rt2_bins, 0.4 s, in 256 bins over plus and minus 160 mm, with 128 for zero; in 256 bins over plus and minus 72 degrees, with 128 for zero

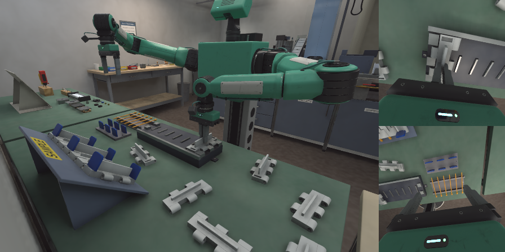R 577 -342 307, 0 0 -100, 0 -100 0, 110. L 489 153 77, 0 0 -100, 0 -100 0, 5. Base. Camera 1035 563 409, -69 -62 -38, -66 75 0

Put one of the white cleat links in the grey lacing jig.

0 128 128 128 128 128 128 0 128 128 123 128 128 128 255 128 128 128
